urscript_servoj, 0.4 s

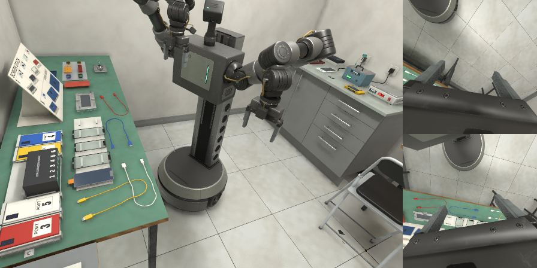R joints 141 1 -80 104 -84 52 -159, 316 13 366, 0 0 -100, 0 100 0, 110. L joints -3 131 10 112 -77 39 121, 364 517 273, 0 0 -100, 0 100 0, 110. Torso joints 630. Base. Camera 1097 756 765, -66 -45 -60, -64 76 14
servoj([2.4638, 0.0243, -1.3994, 1.8182, -1.4599, 0.9043, -2.7817]) # right
rq_move(0) # right
servoj([-0.0605, 2.2807, 0.1699, 1.9509, -1.3382, 0.6816, 2.1195]) # left
rq_move(0) # left
set_torso([0.630])
set_base([0.000, 0.000, 0.0000])

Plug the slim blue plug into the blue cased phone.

servoj([2.4623, 0.0266, -1.4005, 1.8189, -1.4596, 0.9033, -2.7833]) # right
servoj([-0.0693, 2.2863, 0.1751, 1.9464, -1.3355, 0.6842, 2.1214]) # left
set_base([0.001, 0.000, 0.0638])
